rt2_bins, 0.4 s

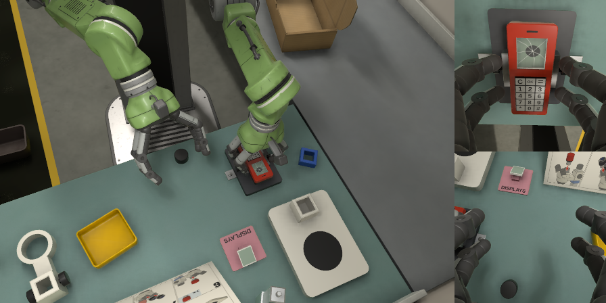R 517 -11 164, 66 23 -72, 33 -94 0, 90, tips 18 -53 146, 18 53 146, -18 53 146, -18 -53 146. L 494 168 52, 0 0 -100, 13 -99 0, 56, tips 18 36 146, 18 -36 147, -18 -36 147, -18 36 147. Base. Camera 843 -41 792, -45 18 -88, 29 96 5

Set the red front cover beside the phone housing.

0 128 128 128 128 128 128 72 128 128 128 128 128 128 128 128 128 128 128 128 129 128 124 128 128 128 141 128 128 128 128 128 128 128 128 128 128 128 128 128 128 128
